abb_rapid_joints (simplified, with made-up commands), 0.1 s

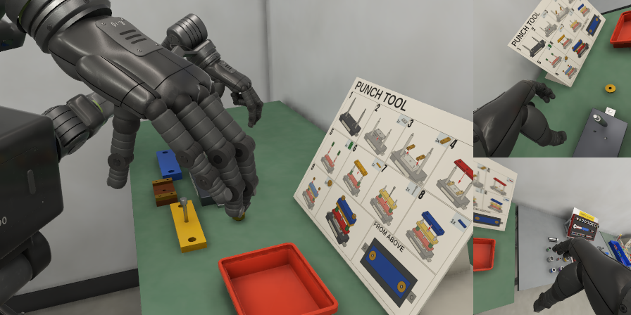R joints 130 31 -74 57 -101 97 -155, 614 -247 328, 0 0 -100, 100 0 0, 96, tips 15 -12 123, 21 106 124, 4 106 125, -13 107 122, -28 104 102. L joints 141 74 -99 114 89 -85 39, 455 344 174, 0 0 -100, -100 0 0, 67, tips 15 -6 124, 24 -88 125, 6 -88 126, -10 -40 66, -22 -39 60. Torso joints 183. Base. Camera 770 -522 483, -32 86 -40, 95 31 -7
T_ROB_R: MoveAbsJ [129.8,30.6,-74.2,57.0,-101.5,97.3,-155.0], v10, fine, tool0;
T_ROB_R: g_MoveTo 96.0;
T_ROB_R: Set_thumb [15.0,-12.0,123.1];
T_ROB_R: Set_index [21.1,105.7,124.2];
T_ROB_R: Set_middle [4.0,106.3,125.3];
T_ROB_R: Set_ring [-12.5,106.7,121.6];
T_ROB_R: Set_little [-28.1,104.4,102.2];
T_ROB_L: MoveAbsJ [141.1,74.4,-99.3,114.0,89.4,-85.2,39.4], v10, fine, tool0;
T_ROB_L: g_MoveTo 67.2;
T_ROB_L: Set_thumb [14.9,-5.7,124.4];
T_ROB_L: Set_index [23.9,-87.8,125.4];
T_ROB_L: Set_middle [6.4,-88.0,125.5];
T_ROB_L: Set_ring [-9.7,-40.1,65.7];
T_ROB_L: Set_little [-21.7,-38.7,59.7];
Set_torso [183.1];
Set_base [0.0,0.0,0.0];

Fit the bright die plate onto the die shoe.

T_ROB_R: MoveAbsJ [129.8,30.7,-74.2,57.1,-101.5,97.3,-155.1], v200, fine, tool0;
T_ROB_L: MoveAbsJ [141.2,74.3,-99.2,114.1,89.4,-85.3,39.6], v200, fine, tool0;
T_ROB_L: g_MoveTo 66.8;
T_ROB_L: Set_thumb [14.9,-5.2,124.5];
T_ROB_L: Set_index [24.0,-88.1,125.4];
T_ROB_L: Set_middle [6.4,-88.3,125.1];
T_ROB_L: Set_ring [-9.7,-40.3,65.8];
T_ROB_L: Set_little [-21.5,-38.6,59.7];
Set_base [3.5,34.3,-5.2];
